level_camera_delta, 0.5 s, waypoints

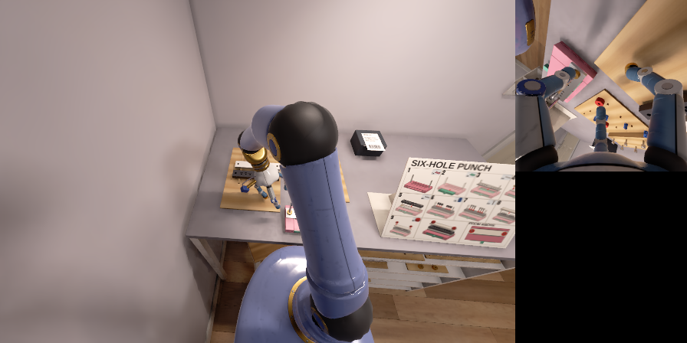R 68 633 385, 36 91 -20, -5 24 97, 84, tips 0 -50 147, 43 25 146, -44 25 147. Base. Head 5 52. Camera 703, 0 78 62, 100 0 0

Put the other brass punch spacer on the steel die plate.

R501499499503500498501t500500499i500500500m501501499 B500500500 E500499
